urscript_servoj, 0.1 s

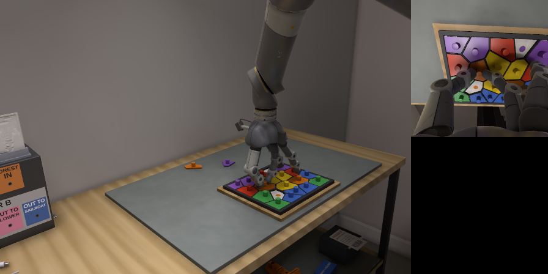R joints -38 56 -49 112 50 52 39, 556 -16 52, 0 0 -100, -22 -97 0, 11, tips 0 -19 176, 30 111 168, 0 16 178, -30 111 168. Torso joints 873. Base. Camera 136 787 487, 58 -75 -32, -80 -60 -4
servoj([-0.6663, 0.9712, -0.8637, 1.9612, 0.8668, 0.9041, 0.6859])
rq_move(236)
set_thumb([0.000, -0.019, 0.176])
set_index([0.030, 0.111, 0.168])
set_middle([0.000, 0.016, 0.178])
set_ring([-0.030, 0.111, 0.168])
set_torso([0.873])
set_base([0.000, 0.000, 0.0000])

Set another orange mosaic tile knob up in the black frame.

rq_move(224)
set_thumb([0.000, -0.022, 0.176])
set_index([0.030, 0.111, 0.167])
set_middle([0.000, 0.019, 0.178])
set_ring([-0.030, 0.110, 0.168])
set_base([0.000, 0.000, -0.0001])
